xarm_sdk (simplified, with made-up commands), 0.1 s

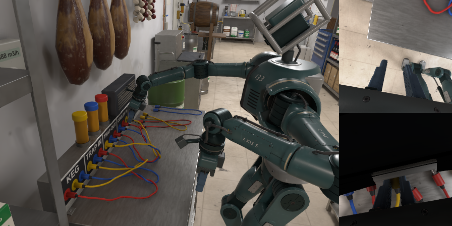R 670 -126 66, 34 0 -94, -1 -100 -1, 16. L 285 379 142, 14 0 -99, 1 -100 0, 32. Base. Camera 273 1003 647, 16 -90 -42, -98 -19 3
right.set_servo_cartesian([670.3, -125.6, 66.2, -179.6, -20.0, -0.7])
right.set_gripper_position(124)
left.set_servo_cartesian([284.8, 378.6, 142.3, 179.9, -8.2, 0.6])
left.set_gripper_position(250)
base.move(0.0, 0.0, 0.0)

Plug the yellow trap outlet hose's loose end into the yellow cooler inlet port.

right.set_servo_cartesian([683.7, -125.7, 65.2, -179.4, -21.0, -0.5])
right.set_gripper_position(2)
left.set_servo_cartesian([286.5, 378.6, 141.6, 179.9, -8.0, 0.6])
base.move(-0.1, 0.0, 0.0)
